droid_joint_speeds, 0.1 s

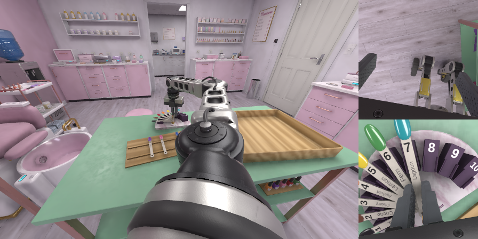R joints 79 95 -84 57 89 -82 55, 258 -734 63, 0 -10 -99, -100 5 0, 11. L joints 147 38 -126 79 -50 103 -149, 440 260 354, 0 0 -100, 0 -100 0, 110. Torso joints 274. Base. Head -76 31. Camera 62 -87 431, 21 -83 -52, -97 -25 0

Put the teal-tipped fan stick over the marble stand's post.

[0.00, 0.00, -0.01, 0.00, 0.01, 0.01, 0.00, 0.77, 0.00, 0.00, 0.00, 0.00, 0.00, 0.00, 0.00, 0.00, 0.000, 0.000, 0.000, 0.00, 0.00, 0.00]
